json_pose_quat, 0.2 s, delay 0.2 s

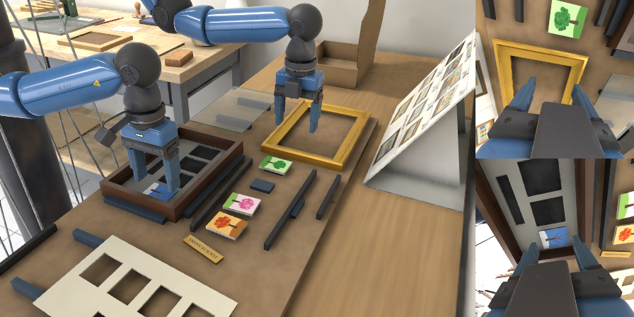R 451 -89 66, 2 0 -100, 100 0 2, 69. L 619 219 80, 0 0 -100, -100 1 0, 73. Base. Camera 886 -563 515, -40 74 -55, 88 47 -2
{"right": {"position": [0.451, -0.089, 0.066], "rotation": [0.006, 0.707, 0.708, 0.004], "gripper": 0.069}, "left": {"position": [0.619, 0.219, 0.080], "rotation": [0.001, 0.705, -0.709, 0.002], "gripper": 0.073}, "base": [0.000, 0.000, 0.000]}

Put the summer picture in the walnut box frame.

{"right": {"position": [0.509, -0.129, 0.079], "rotation": [0.004, 0.711, 0.703, 0.001]}, "left": {"position": [0.618, 0.124, 0.079]}}
